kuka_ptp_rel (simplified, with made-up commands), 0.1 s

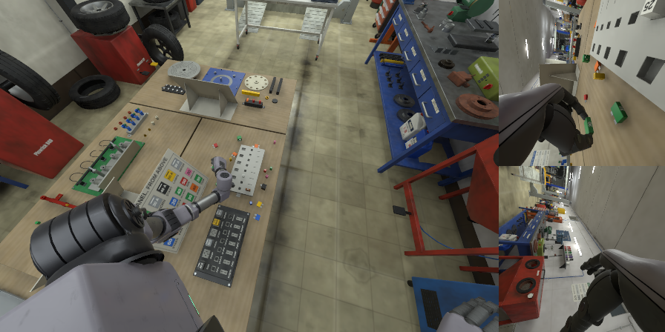R joints -11 52 135 154 46 -163, 509 -376 1269, 72 -62 -30, 67 53 52, 96, tips 15 -12 123, 26 105 124, 5 106 125, -16 106 122, -40 102 103. L joints -6 16 66 -55 -58 57, 344 553 900, -31 64 -71, -81 -56 -15, 14, tips 14 -25 124, 22 -65 126, 5 -44 66, -12 -41 59, -27 -39 54. Torso joints 667. Base. Camera 201 51 1763, 31 38 -87, 78 -63 0

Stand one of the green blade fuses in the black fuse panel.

R: PTP_REL {A1 0.05, A2 -0.09, A3 -0.02, A4 0.03, A5 -0.03, A6 -0.09}
L: PTP_REL {A1 -1.62, A2 0.00, A3 3.59, A4 3.14, A5 0.31, A6 -3.33}
L: GRIP(0.0)
L: SET_thumb({thumb_x 0.0, thumb_y -4.0, thumb_z -1.0})
L: SET_index({index_x -1.0, index_y 4.0, index_z -2.0})
L: SET_middle({middle_x 0.0, middle_y 0.0, middle_z -2.0})
L: SET_ring({ring_x -0.1, ring_y -1.2, ring_z -0.7})
